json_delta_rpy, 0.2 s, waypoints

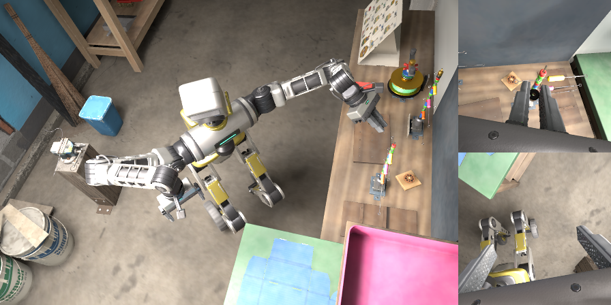R 298 -272 354, 0 0 -100, 0 -100 0, 110. L 474 401 370, 69 25 -68, 35 -94 1, 13. Base. Camera 863 -241 1388, -52 16 -84, 55 82 -19

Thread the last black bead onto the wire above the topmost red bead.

{"right": {"position": {"x": 0.5, "y": 0.2, "z": -0.2}}, "left": {"position": {"x": 41.8, "y": 2.0, "z": 4.3}, "rotation": {"roll": -0.1, "pitch": 1.8, "yaw": 0.0}, "grip": 0.09}}
